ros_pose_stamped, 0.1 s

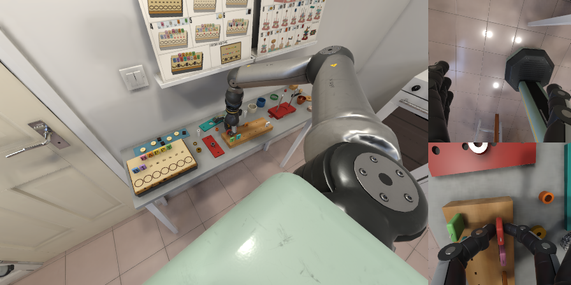R 525 -459 50, 6 -1 -100, 99 -16 6, 7, tips 0 -13 145, 23 103 129, 0 12 146, -23 103 129. L 368 364 261, 0 0 -100, 0 -100 0, 126, tips 0 76 145, 23 -74 147, 0 -74 147, -23 -74 147. Base. Head -37 51. Camera 115 -47 661, 50 -38 -77, -61 -80 0
right_pose: {position: {x: 0.5251, y: -0.4591, z: 0.0504}, orientation: {x: 0.761, y: 0.648, z: 0.018, w: 0.022}}
right_gripper: {position: 0.0070}
right_thumb: {thumb_x: 0.0000, thumb_y: -0.0128, thumb_z: 0.1446}
right_index: {index_x: 0.0230, index_y: 0.1027, index_z: 0.1291}
right_middle: {middle_x: 0.0000, middle_y: 0.0118, middle_z: 0.1461}
right_ring: {ring_x: -0.0230, ring_y: 0.1027, ring_z: 0.1291}
left_pose: {position: {x: 0.3679, y: 0.3645, z: 0.2610}, orientation: {x: 1.000, y: 0.000, z: -0.001, w: 0.000}}
left_gripper: {position: 0.1261}
left_thumb: {thumb_x: 0.0000, thumb_y: 0.0757, thumb_z: 0.1449}
left_index: {index_x: 0.0230, index_y: -0.0741, index_z: 0.1465}
left_middle: {middle_x: 0.0000, middle_y: -0.0741, middle_z: 0.1465}
left_ring: {ring_x: -0.0230, ring_y: -0.0741, ring_z: 0.1465}
base: {forward: 0.0000, left: 0.0000, turn_left: 0.000}
head: {pan: -0.651, tilt: 0.883}

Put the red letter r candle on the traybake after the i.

right_pose: {position: {x: 0.5255, y: -0.4593, z: 0.0505}, orientation: {x: 0.761, y: 0.648, z: 0.018, w: 0.022}}
right_gripper: {position: 0.0000}
right_thumb: {thumb_x: 0.0000, thumb_y: -0.0088, thumb_z: 0.1446}
right_index: {index_x: 0.0230, index_y: 0.1028, index_z: 0.1286}
right_middle: {middle_x: 0.0000, middle_y: 0.0085, middle_z: 0.1461}
right_ring: {ring_x: -0.0230, ring_y: 0.1027, ring_z: 0.1292}
left_pose: {position: {x: 0.3681, y: 0.3645, z: 0.2609}, orientation: {x: 1.000, y: 0.000, z: 0.000, w: 0.000}}
base: {forward: -0.0001, left: 0.0000, turn_left: 0.000}
